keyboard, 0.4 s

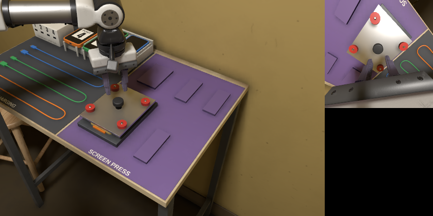R -112 539 639, 0 100 1, -93 0 -36, 36. Base. Camera 1471, 2 69 72, 100 -3 0

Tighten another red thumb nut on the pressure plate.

> d16 f1 s67 q47
